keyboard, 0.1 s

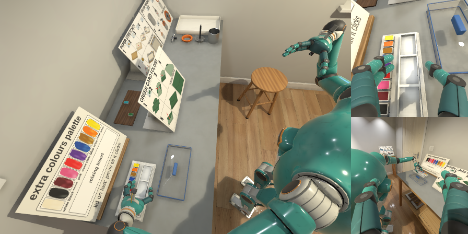R 475 458 528, -72 11 -68, -69 -12 71, 126, tips 0 -75 146, 12 74 147, -12 74 147. L -208 797 132, 7 71 70, 96 14 -24, 65, tips 0 42 145, 12 -41 146, -12 -41 147. Base. Camera 847, -6 84 54, 100 7 0

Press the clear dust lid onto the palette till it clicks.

L> d6 r8 w3 q3 z2
